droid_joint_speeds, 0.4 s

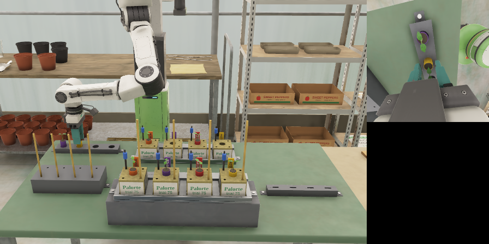R joints -22 63 109 110 -58 -84 -5, 586 -231 59, 0 0 -100, -100 -1 0, 38. Torso joints 582. Base. Camera 1903 263 738, -91 -3 -41, -4 100 0

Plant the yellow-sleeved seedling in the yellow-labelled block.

[0.00, -0.02, 0.02, -0.04, 0.03, 0.03, 0.02, 0.77, 0.000, 0.000, 0.000, 0.000]
